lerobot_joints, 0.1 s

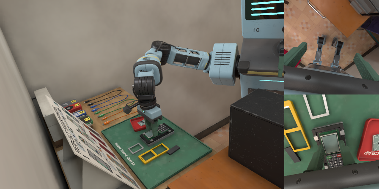R joints -12 123 44 87 112 -83 49, 547 -447 885, 0 0 -100, -49 -87 -1, 34. L joints 161 18 -76 100 -51 106 -88, 364 40 1092, 0 0 -100, 0 -100 0, 110. Torso joints 266. Base. Camera 1171 -60 1427, -75 -49 -45, -47 87 -15
{"right_j1.pos": -11.9, "right_j2.pos": 122.6, "right_j3.pos": 43.7, "right_j4.pos": 86.8, "right_j5.pos": 112.1, "right_j6.pos": -82.8, "right_j7.pos": 48.6, "right_grip.pos": 31, "left_j1.pos": 161.1, "left_j2.pos": 18.5, "left_j3.pos": -75.8, "left_j4.pos": 99.7, "left_j5.pos": -50.8, "left_j6.pos": 106.2, "left_j7.pos": -88.5, "left_grip.pos": 100, "t1.pos": 265.7, "forward.pos": 0.0, "left.pos": 0.0, "turn_left.pos": 0.0}

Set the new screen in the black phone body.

{"right_j1.pos": -12.2, "right_j2.pos": 122.5, "right_j3.pos": 43.5, "right_j4.pos": 87.0, "right_j5.pos": 111.9, "right_j6.pos": -82.2, "right_j7.pos": 48.7, "right_grip.pos": 29, "left_j1.pos": 161.1, "left_j2.pos": 18.5, "left_j3.pos": -75.8, "left_j4.pos": 99.7, "left_j5.pos": -50.8, "left_j6.pos": 106.2, "left_j7.pos": -88.5, "left_grip.pos": 100, "t1.pos": 265.7, "forward.pos": 0.0, "left.pos": 0.0, "turn_left.pos": 0.0}
